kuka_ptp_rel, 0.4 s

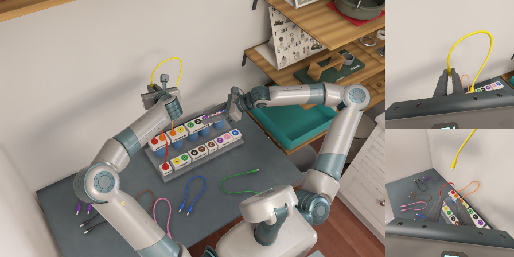R joints 137 56 -123 122 102 -34 19, 604 -158 393, 51 59 -63, 73 -68 -4, 39. L joints 137 23 -109 102 72 -58 78, 723 21 556, 86 -19 -48, -22 -98 0, 13. Torso joints 688. Base. Camera -180 450 1559, 51 -36 -78, -53 -84 3

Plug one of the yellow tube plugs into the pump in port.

R: PTP_REL {A1 -10.41, A2 3.07, A3 8.23, A4 -11.16, A5 17.51, A6 -5.01, A7 -28.65}
L: PTP_REL {A1 -2.28, A2 -3.03, A3 -0.37, A4 2.40, A5 -4.78, A6 -0.32, A7 6.17}
L: GRIP(0.3)
